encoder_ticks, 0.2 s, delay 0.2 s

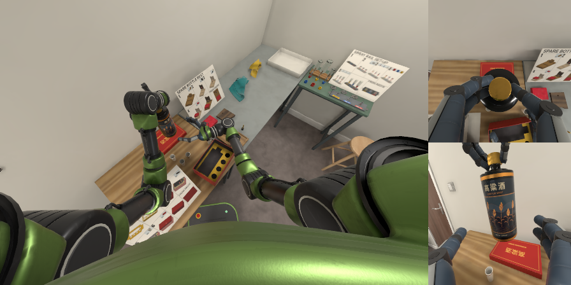R joints -10 13 75 88 -98 -1, 557 93 1121, 37 93 -3, 93 -37 -1, 115, tips 0 -67 146, 12 66 147, -12 65 147. L joints -7 16 128 9 -93 126, 600 197 1254, 45 34 -82, 60 -80 0, 26, tips 0 24 144, 12 -18 146, -12 -21 146. Torso joints 796. Base. Camera 100 -7 1782, 47 -6 -88, -13 -99 0
1936,2197,2896,3055,932,2034,115,0,-67,146,12,66,147,-12,65,147,1969,2229,3499,2151,992,3479,26,0,24,144,12,-18,146,-12,-21,146,796,0,0,2048

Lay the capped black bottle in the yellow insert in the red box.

1930,2217,2862,3069,929,2008,115,0,-67,145,12,65,147,-12,65,146,1968,2230,3502,2149,987,3481,11,0,2,136,12,-1,139,-12,-2,139,796,0,0,2048
